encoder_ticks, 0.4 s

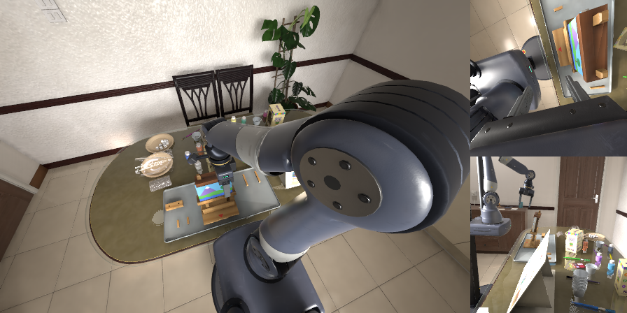R joints -18 5 113 4 72 -75, 288 87 346, -18 0 -98, 98 2 -18, 67. Torso joints 592. Base. Camera 13 131 852, 60 -19 -78, -29 -96 0
1847,2105,3339,2088,2864,1197,67,592,0,0,2048

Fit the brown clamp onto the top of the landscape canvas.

done
